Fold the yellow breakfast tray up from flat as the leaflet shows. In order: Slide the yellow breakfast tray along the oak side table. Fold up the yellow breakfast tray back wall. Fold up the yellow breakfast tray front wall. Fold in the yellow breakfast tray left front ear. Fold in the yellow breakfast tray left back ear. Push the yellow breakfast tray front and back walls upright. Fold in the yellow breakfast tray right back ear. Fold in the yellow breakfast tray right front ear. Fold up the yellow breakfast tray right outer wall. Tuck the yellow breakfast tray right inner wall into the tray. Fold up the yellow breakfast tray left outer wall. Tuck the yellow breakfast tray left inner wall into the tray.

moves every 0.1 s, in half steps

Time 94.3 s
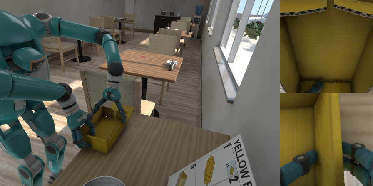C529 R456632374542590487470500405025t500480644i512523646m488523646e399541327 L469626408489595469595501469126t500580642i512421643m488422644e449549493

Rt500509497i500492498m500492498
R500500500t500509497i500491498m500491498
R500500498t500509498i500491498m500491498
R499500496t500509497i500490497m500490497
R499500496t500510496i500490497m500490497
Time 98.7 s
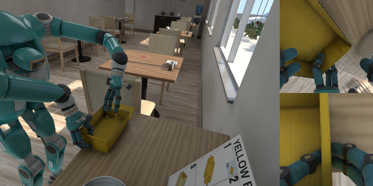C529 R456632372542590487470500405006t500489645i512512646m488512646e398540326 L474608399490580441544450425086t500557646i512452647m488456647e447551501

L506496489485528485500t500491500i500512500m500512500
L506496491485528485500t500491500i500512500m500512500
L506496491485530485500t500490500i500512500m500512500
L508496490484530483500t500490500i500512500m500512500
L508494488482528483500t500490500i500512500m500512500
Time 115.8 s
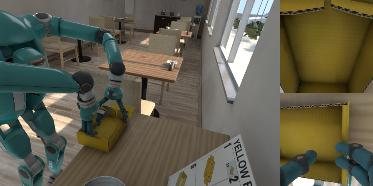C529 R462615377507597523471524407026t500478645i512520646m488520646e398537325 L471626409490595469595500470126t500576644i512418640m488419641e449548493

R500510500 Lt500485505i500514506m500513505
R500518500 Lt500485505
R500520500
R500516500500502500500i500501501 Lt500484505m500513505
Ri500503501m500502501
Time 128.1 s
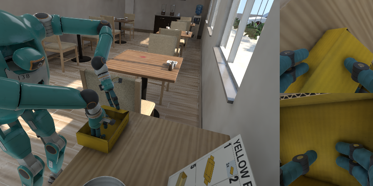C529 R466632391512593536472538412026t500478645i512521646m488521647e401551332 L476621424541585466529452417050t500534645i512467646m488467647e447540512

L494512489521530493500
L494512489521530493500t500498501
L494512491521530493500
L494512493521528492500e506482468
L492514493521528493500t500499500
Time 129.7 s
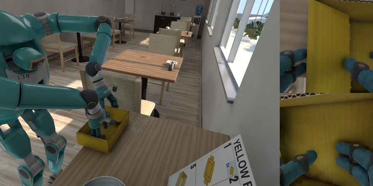C529 R466632391512593536472538412026t500478645i512521646m488521647e401551333 L470628420538590481467494406050t500534645i512467646m488467647e450533493

L502512502502498500500t500494499i500504499m500504499
L505516503504498499500
L505518503504498499500t500491499i500502500m500502499
L505518505503496497500t500494500
L505516505503496497500i500503500m500503500
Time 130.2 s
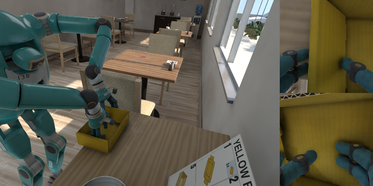C529 R466632391512593536472538412026t500478645i512521646m488521647e401551333 L471631421540590484468498405040t500529645i512471646m488471646e450535492

L505516505503498497500t500496500i500503500m500504500
L508516507503498497500t500496500i500504500m500504500
L505512505t500496500m500504500
L504508501502498500500t500496500i500503500m500503500
Lt500496500i500503500m500503500
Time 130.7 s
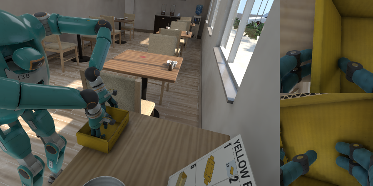C529 R466632391512593536472538412026t500478645i512521646m488521647e401551333 L472633422542590486469500405032t500525645i512475646m488476646e450537490

Rm500510503 Lt500496500i500503500m500503500
Lt500496499i500503499m500503499
L502502500t500495498i500504499m500504499
Ri500515504 Lt500494498i500505499m500505499
Lt500493498m500505499
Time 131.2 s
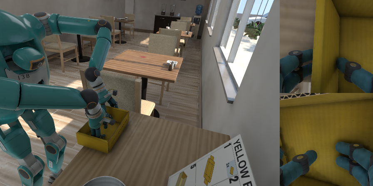C529 R466632391512593536472538412026t500478645i512521646m488521647e401551333 L472633422542590487470500405026t500522644i512479646m488479646e450537490

Li500505499m500506499
Lt500493498i500506499m500506499
Lm500506499
Lt500496499i500504499m500504499
Lt500495499i500505499m500506499
L502502500t500490497i500509497m500510497
Ri500515503 L504502501i500510497e502492500
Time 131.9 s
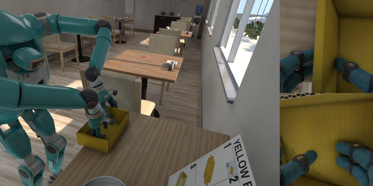C529 R466632391512593536472538412026t500478645i512521647m488521647e401551333 L472633422542590487469500405022t500519644i512480646m488480646e450537490

L505502503t500488496i500511497m500512497
L505500505t500487496i500511497
L505500505t500486495m500512496
L507500505t500484494i500512496m500512496
L508502507t500483493i500512496m500513496
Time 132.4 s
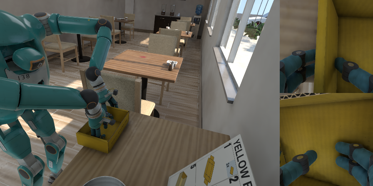C529 R466632391512593536472538412026t500478645i512521647m488521647e401551332 L472633423542590486469500405020t500519645i512482646m488483646e450536491

L508500507t500482493i500512496
L508500507t500481492m500513495
Lt500480492i500513496m500513495
Ri500516503 Lt500479491i500513495m500514494
hold
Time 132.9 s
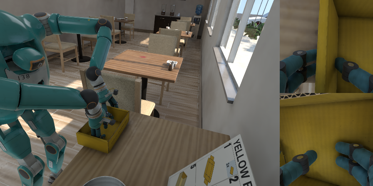C529 R467632391512593536472538412026t500478645i512521647m488521647e401551332 L472633423542590486469500405018t500519645i512484646m488484646e450536491

Lt500478490i500514494m500515494
hold
Lt500477489i500515494m500516493
Lt500477490i500516494m500516493
hold
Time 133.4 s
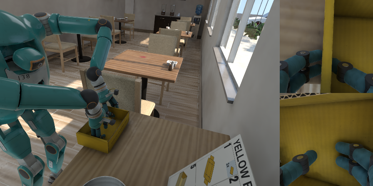C529 R467632391512593536472538412026t500478645i512521646m488521647e401551332 L473634424542590487470500405004t500510642i512489644m488488644e450536491

Lt500488496i500511496m500513496
Lt500492497i500509497m500510497
Rm500511503
Lt500489495i500511496m500512495
R495512495t500505500i500501502m500499501 Lt500491497i500509497m500510496
R495480495i500497501m500496501 Lt500494498i500507498m500508497
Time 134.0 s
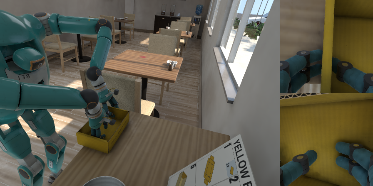C529 R467632391512593535472537412025t500479645i512521647m488521647e401551332 L473633424542590487470500405005t500510643i512489645m488489645e450536491

R499450496504500501500t500505500i500495500m500495500 Lt500496499i500505499m500506498
R512436499515500495500t500505500i500492499m500493499 Lt500497499i500503499m500505499
R518450500523500493500t500505500i500493499m500493499 Lt500498499i500502499m500504499
R522458499525500493500t500505500i500494499m500494499
R522462497523502493500t500502499i500498499m500498499 Lt500497499i500503499
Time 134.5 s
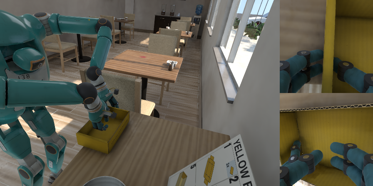C529 R470618391516586548474550418009t500487645i512513647m488512647e398548327 L473633424542590487469500405006t500512644i512489646m488489646e450535492

R512478498514500497500t500501500i500499500m500499500
Rt500502500i500499500m500499500
Rt500505498i500497499m500497499 Li500502499
Rt500501500i500500501m500500501
Rt500501500i500499500m500499500 Lt500497499m500503499
Rt500498501i500501500m500501500
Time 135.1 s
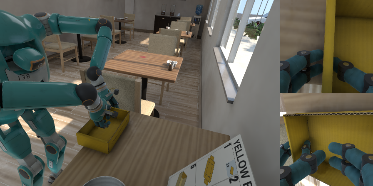C529 R471615390517583553474556421004t500490645i512511647m488511647e397549326 L473633424542590487469500405006t500512644i512489646m488489646e450535492

R500504500i500499500m500499500 L496502501
hold
L498502502
hold
hold
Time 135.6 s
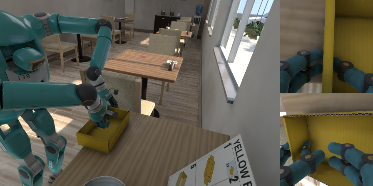C529 R471615390517583553474556421004t500489645i512510647m488510647e397549326 L473633424542590487470500405007t500512644i512489646m488489646e450535492

R514492516515506501500
R529484529529510500500
R533482530533512499500
R532482534535512499500
R533488548535510499500
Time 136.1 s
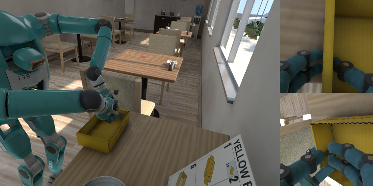C529 R479610399523566571468574441004t500489645i512510647m488510647e397557329 L473633424542590487470500405007t500512644i512488646m488489646e450535492

R532496565531506500500
R530504575526504499500 L500502500
R529510580522504497500
R524514575514502497500
R519516561507502496500
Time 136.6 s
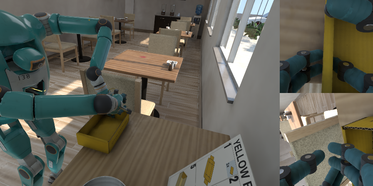C529 R487612419526551582468585458004t500489645i512510647m488510647e402568344 L473633424542590487470500405007t500512644i512488646m488489646e450536492

R511518534
R502520508
R499518496
R499520494
R497522497
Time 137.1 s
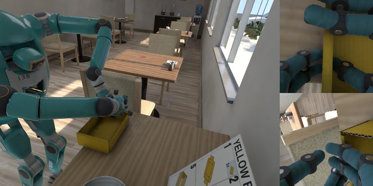C529 R487616421527550583469585459002t500489645i512507645m488510647e403571349 L473633424542590487470500405007t500512644i512488646m488489646e450536492

R497524497
R499522496i500507503
Ri500510504m500505502
R500514498i500513505m500507502
Ri500516506m500509503 Lm500504498
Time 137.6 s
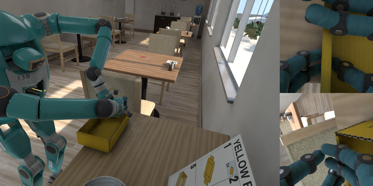C529 R487617421527550583468586459000t500489645i512501643m488504644e403572350 L473634424542590487470500405006t500512644i512488646m488489646e450536492

Ri500518506m500510503 Li500503499m500505498
Ri500519506m500511503 Lm500504499
Ri500521506m500511504 Lt500498500i500502500m500503499
Ri500521506m500511504
Ri500522506m500511504 Lt500499500i500501500m500502499
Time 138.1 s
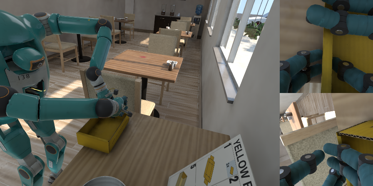C529 R487617421527550583469586459000t500489645i512504644m488508646e403571349 L472634424542590487470500405007t500512645i512488646m488489646e450536492

Ri500523506m500511503
Ri500523506m500511503
Ri500524506
Ri500524507
Ri500524507
Ri500525506
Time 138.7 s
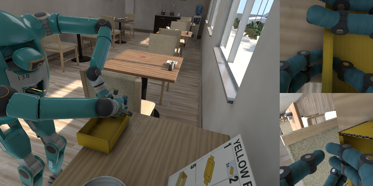C529 R487616421527550583469586459003t500489645i512508646m488511647e403571349 L472634424542590487470500405007t500513645i512488646m488489646e450536492

hold
Lm500502500
R498520498i500525505m500507502 Lt500497499i500502499m500503499
R498510500 Lt500494497i500504498m500506498
R501496504i500526505 Lt500493497i500505498
R505480505 Lt500495498i500503499m500505498
R511468506m500497499
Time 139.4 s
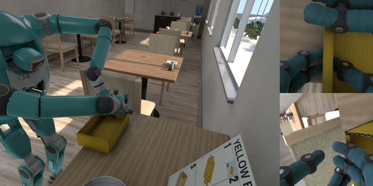C529 R488614422527550582469585458013t500489645i512521650m488517649e404569349 L473634424542590487469500405006t500512645i512489646m488489646e450536492

R515458505i500511501m500494498 Lm500504499
R513454503i500492499m500493498
R502464479496498501500i500483497
R490478451492498500500i500481496e491472457 L502502500
R477490429489502498500i500487496e475474430 L511502496500498502500
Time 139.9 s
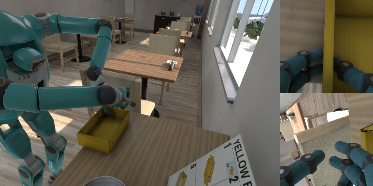C529 R490603417526553581469584455008t500489645i512517649m488511647e405562345 L473633424542590487469500405006t500512645i512489646m488489646e450535492

R465500422490508500500i500493498 L523502491500494500500
R452506420490514500500 L529502490500494500500
R445504424490516500500 L530502489500494500500
R442502428490518502500i500499500 L529502490500494500500
R438504429490522502500 L527502490500494500500
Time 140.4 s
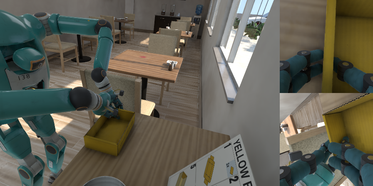C529 R477603396537560571463579452004t500489645i512510647m488510647e391554320 L480633422543590489474501403006t500512645i512489646m488489646e450536488

R436502430488522502500 L517502494
R436500432488522502500
R438500431490522502500
R438502431490522502500
R438502431490522502500e440436468
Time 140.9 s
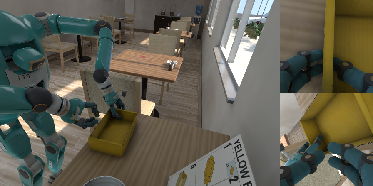C529 R460603376550567555452574453004t500489645i512510647m488510647e373538304 L483633421543590490476500403006t500512645i512489646m488489646e450537487

R442500437490522502500e441448474
R465500462494514501500e464476485
R489504486
hold
hold
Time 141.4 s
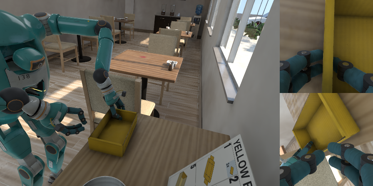C529 R452603367555569547447572456004t500489645i512510647m488510647e365531301 L483633421543590490476500403006t500512645i512489646m488489646e450537487

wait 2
Lt500497499i500501500m500502499
Lt500501500i500501500m500501500
Lt500502500i500498500m500498500
Lt500503500i500497500m500497500
Lt500503500i500496500m500496500
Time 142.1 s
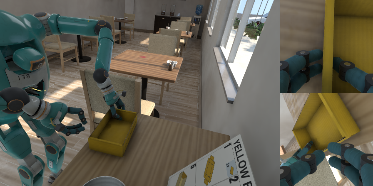C529 R452603367555569547447572455004t500489645i512510647m488510647e365531301 L483633421543590490476500403011t500515645i512487646m488487646e450537487

Lt500507500i500492500m500492500
Lt500508500i500492500m500491500
hold
Lt500504500i500496500
hold
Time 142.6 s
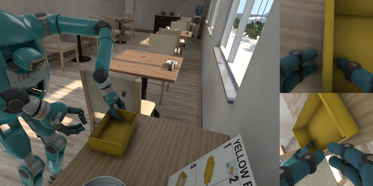C529 R452603367555569547447572455004t500489645i512510647m488510647e365531301 L483633421543590490476500403028t500524645i512478646m488478646e450537487

L498480502501502506500
L497446503503506516500
L494420501504508520500
L492414502507510521500
L497428507499506523500
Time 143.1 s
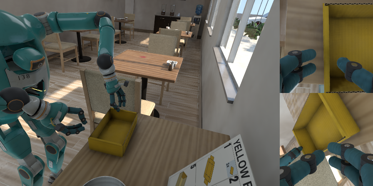C529 R452603367555569547447572455004t500489645i512510647m488510647e365531301 L481616421528595491470500405030t500524645i512477646m488478646e449526491

L504452518485500526500
R500500502 L507474525477498525500
L508478527474496524500
L508478527472496524500
L510478527472496524500
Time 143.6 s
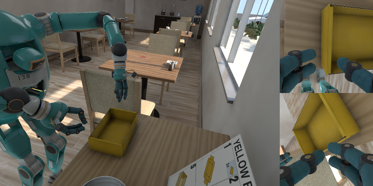C529 R452603367555569547447572455004t500489645i512510647m488510647e365531301 L482609428506595469476472407030t500524645i512477646m488478646e447527507

L508478527473496526500
L508478527473496526500
L507484521479496519500
L504492509
hold
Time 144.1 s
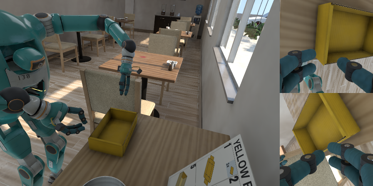C529 R452603367555569547447572455004t500489645i512510647m488510647e365531301 L483604432492588454485453413030t500524645i512477646m488478646e445532518

hold
hold
R489490498t500491500i500509500m500508500 L489492504t500509500i500490500m500490500e497486507
R479478496t500483500i500517500m500517500 L477482507t500518500i500482500m500482500e493478516
R472472496t500476500i500522500m500522500 L473476508t500521500i500479500m500479500e490480519
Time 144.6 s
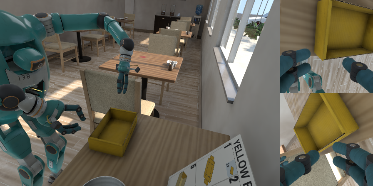C529 R449600367555569547447572455026t500478645i512520647m488520647e362529300 L480602433493588454485453413053t500536645i512466646m488466646e444530519

R473474498t500474500i500525500m500525500 L473478510e490482519
R477474497t500480500i500521500m500521500 L475478509i500492500m500492500
R479478496 L477482509
R487482499 L486484503
hold
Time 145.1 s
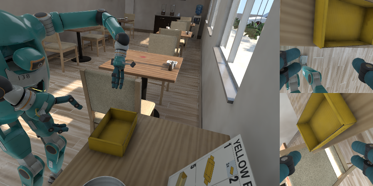C529 R444594366555569546447572455073t500454646i512544647m488544647e356525298 L475597435493588454485453413075t500547645i512455646m488455646e441526524

R498502500 L500502500
R500502500i500501500
hold
hold
R500498500 L500498500
L500498500
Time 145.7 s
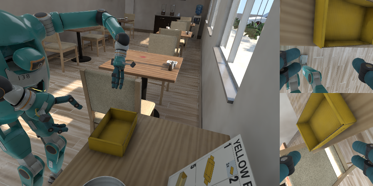C529 R444594366555569547447572455074t500454646i512545647m488545647e356525298 L475597435492588454485453413075t500547645i512455646m488455646e441526524

hold
hold
hold
hold
hold
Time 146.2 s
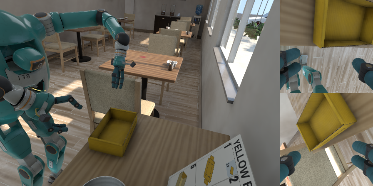C529 R444594366555569547447572455074t500454646i512545647m488545647e356525298 L475597435492588454485453413075t500547645i512455646m488455646e441526524

hold
hold
hold
hold
hold
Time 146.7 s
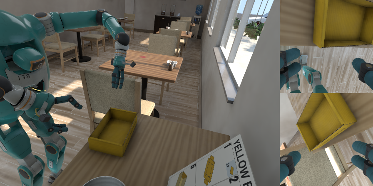C529 R444594366555569547447572455074t500454646i512545647m488545647e356525298 L475597435492588454485453413075t500547645i512455646m488455646e441526524

done
